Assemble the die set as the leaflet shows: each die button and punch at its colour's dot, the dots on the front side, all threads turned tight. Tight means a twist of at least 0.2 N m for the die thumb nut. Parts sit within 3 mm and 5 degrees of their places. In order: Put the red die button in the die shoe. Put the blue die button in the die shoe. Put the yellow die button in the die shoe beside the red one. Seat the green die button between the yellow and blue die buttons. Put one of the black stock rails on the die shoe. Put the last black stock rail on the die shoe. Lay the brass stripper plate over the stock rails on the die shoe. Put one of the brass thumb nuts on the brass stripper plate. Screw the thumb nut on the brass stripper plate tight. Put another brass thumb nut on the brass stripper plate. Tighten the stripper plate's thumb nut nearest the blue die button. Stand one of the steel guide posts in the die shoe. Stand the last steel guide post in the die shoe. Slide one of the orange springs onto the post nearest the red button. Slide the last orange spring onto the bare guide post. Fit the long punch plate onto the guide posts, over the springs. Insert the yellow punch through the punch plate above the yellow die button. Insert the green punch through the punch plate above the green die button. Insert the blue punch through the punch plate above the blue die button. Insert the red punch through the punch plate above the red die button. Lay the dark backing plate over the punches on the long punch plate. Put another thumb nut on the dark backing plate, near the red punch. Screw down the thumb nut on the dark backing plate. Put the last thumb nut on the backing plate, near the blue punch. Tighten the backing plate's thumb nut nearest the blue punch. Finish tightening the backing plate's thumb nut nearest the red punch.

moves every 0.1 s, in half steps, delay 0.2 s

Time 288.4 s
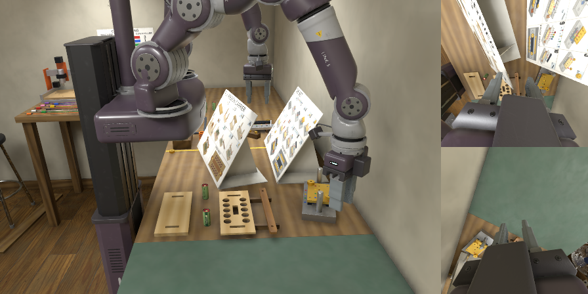C522 R562603413500600501426500432032e525489427 L526581553501600498597499476051e495461550

L431500614
L431500614
L431500614
L432502616
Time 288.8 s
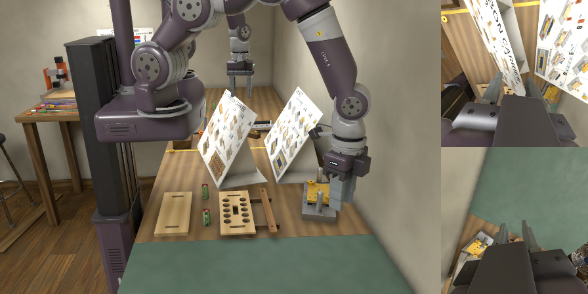C522 R562603413500600501426500432032e525489427 L512581577501600498597499476051e488461562

L432502616
L431500614504498502500
L431500614
L431502614
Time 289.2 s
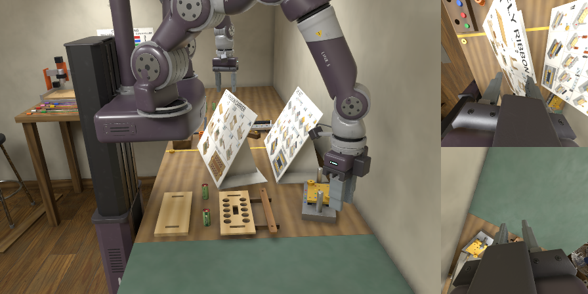C522 R562603413500600501426500432032e525489427 L499581601501600498597498476051e481462575

L431506614
L433520610
L437538603
L446564589
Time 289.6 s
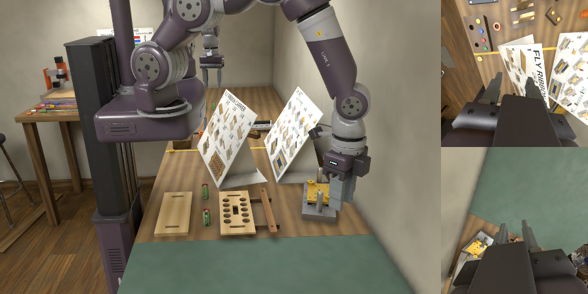C522 R562603413500600501426500432032e525489427 L485583625501600499597499476051e474468589

L453588575
L462606557
L472618541
L480622529
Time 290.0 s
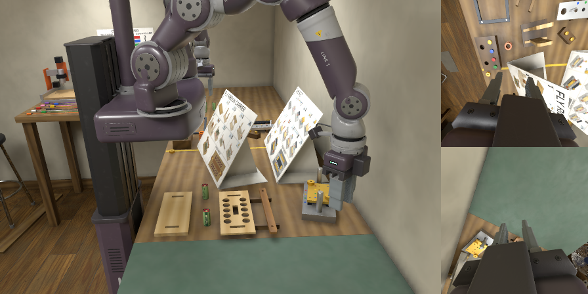C522 R562603414500600500426500432032e525489427 L475600641500600498597499476051e470485606

L484622521
L486610514
L491590508
L494568502
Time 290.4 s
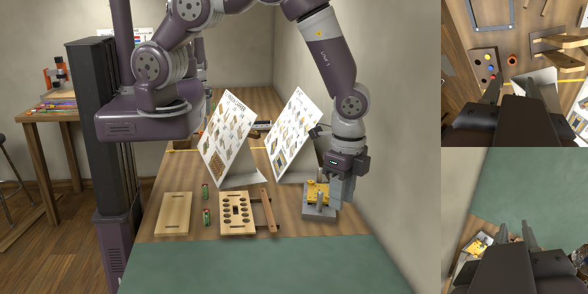C522 R562603414500600500426500432032e525489427 L472626647500600499597500476051e469507617

L496548498
L496530498
L499518498
L499508498
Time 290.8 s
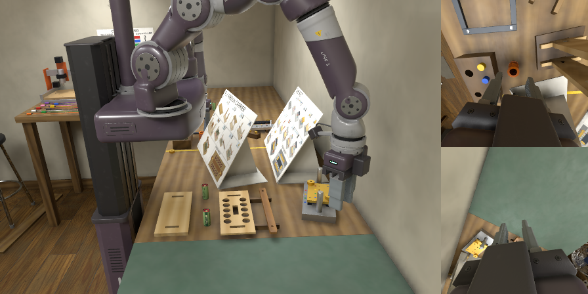C522 R562603414500600500426500432032e525489427 L471637648500600499597500476051e469517619

L499502498
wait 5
L499498496
L498498494
hold
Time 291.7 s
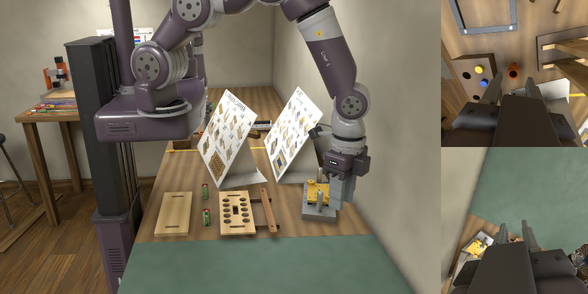C522 R562603414500600500426500432032e525489427 L471638648500600500597500476051e469518620

hold
L499500498500498500495
L498504501500488500500
L497512503500476500500
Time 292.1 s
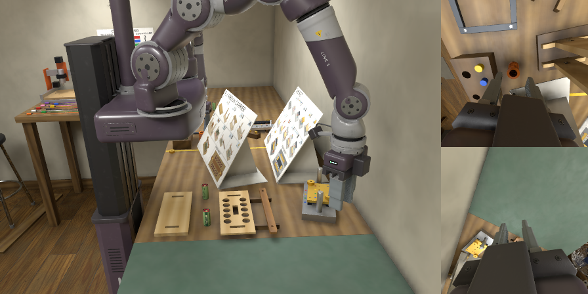C522 R562603414500600500426500432032e525489427 L471639647500600500597500477051e469518620

L494522502500476500500
L496530501502482499500
L497528500
L497520497
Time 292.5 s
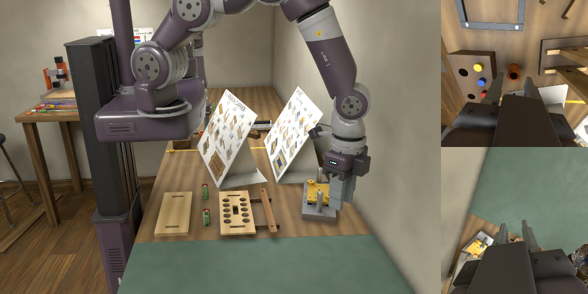C522 R562603414500600500426500432032e525489427 L471642648500600499600500491046e468523620

L497510497
L499504498500500500472
hold
L499498498
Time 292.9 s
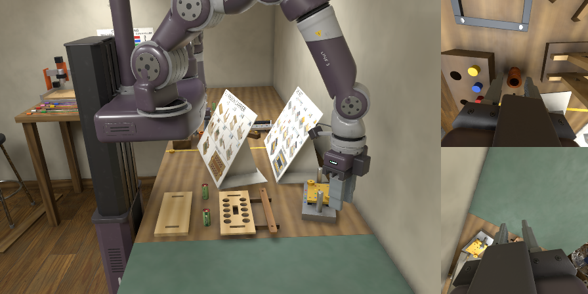C522 R562603414500600500426500432032e525489427 L471647648500600500600500493046e468526621

hold
L499496498
L499478498
L499454498
L497424497
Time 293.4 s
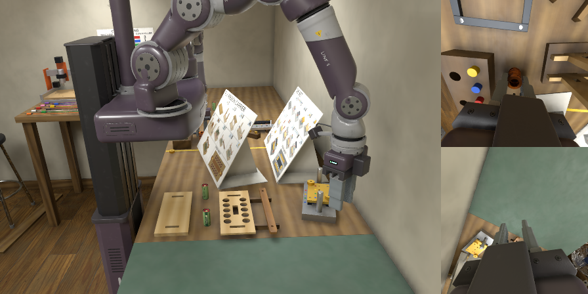C522 R562603414500600500426500432032e525489427 L471646648500600500600500493029e468525620

L501398494
L507382486
L516374479
L523374468
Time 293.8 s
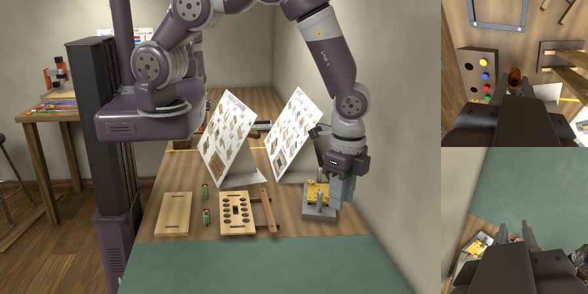C522 R562603414500600500426500432032e525489427 L471629648500600501600500493029e468506617

L526374463
L530380455497498500500
L533382449
L540392436
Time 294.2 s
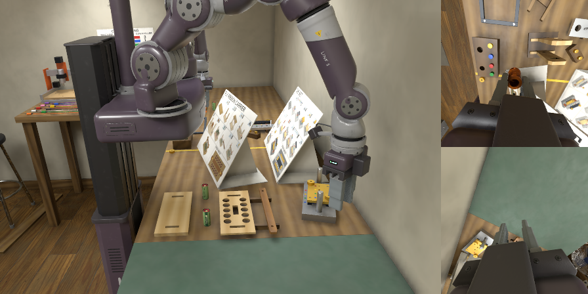C522 R562603414500600500426500432032e525489427 L476603641500600501600500493029e471483604

L546406423
L553424410497498500500
L557444399
L559466389e521460425
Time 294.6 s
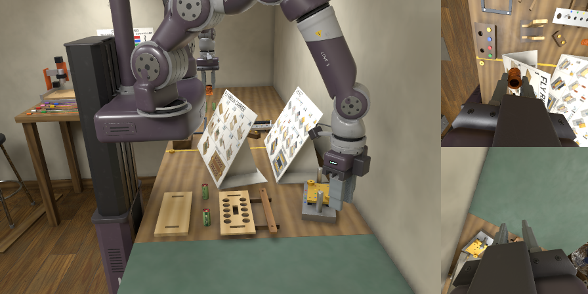C522 R562603414500600500426500432032e525489427 L486581627500600501600500494029e475466585

Re500498500 L560484384499498498500e523468434
L560494384
L560496384
L560498384
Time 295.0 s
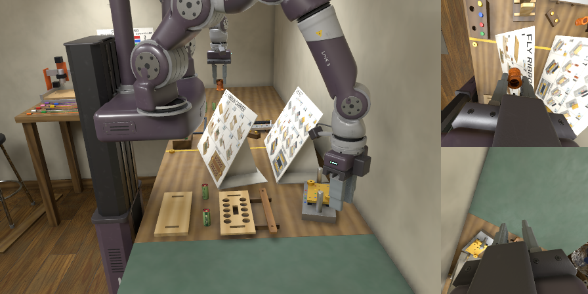C522 R562603413500600500426500432032e525489427 L499575603499600502600501496029e480459570

L560498384496498498500
L562498384
L564498385496498498500
L568498387
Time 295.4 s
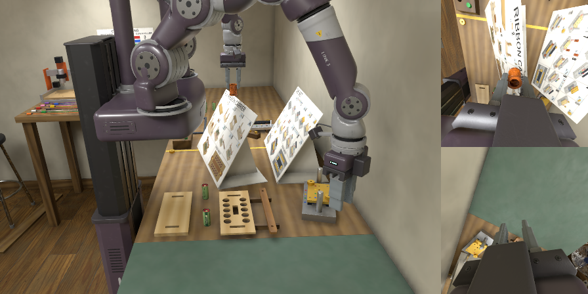C522 R562603413500600500426500432032e525488427 L512575579499600502600501497029e485458558

L573498391
L577500392496498498500
L581502397
L586508403
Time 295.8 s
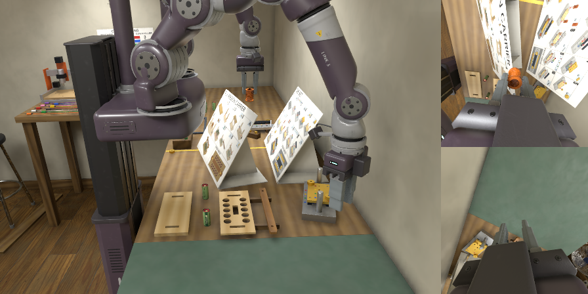C522 R562603413500600500426500432032e525488427 L527575555499600502600501497029e493459548

L591516409497498497500
L596524416
L601530422
L600536433
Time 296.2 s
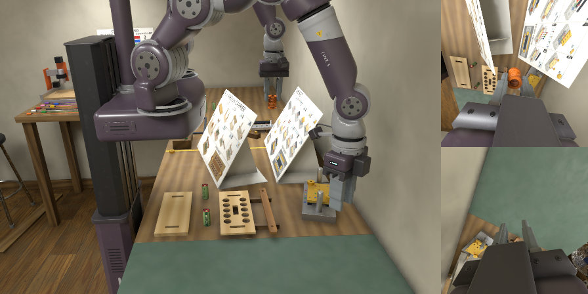C522 R562603413500600500426500432032e525488427 L546577535499600501600501499029e507467538

L598544443497498497500
L585566456
L568590470
L553606480
